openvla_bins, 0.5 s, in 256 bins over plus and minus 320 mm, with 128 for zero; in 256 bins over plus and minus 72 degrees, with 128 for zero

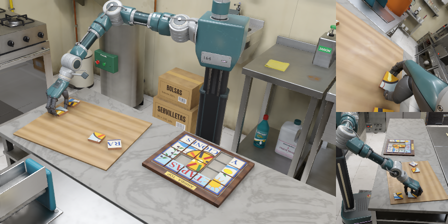R -494 -12 1637, -6 85 52, -56 40 -73, 50, tips 16 16 124, 23 80 125, 6 80 125, -10 40 63, -21 39 57. Base. Camera 897, 6 -85 -52

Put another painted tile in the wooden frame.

129 124 125 128 128 128 92 128 129 128 128 126 128 128 126 128 128 128 126 128 129 127 128 128 128
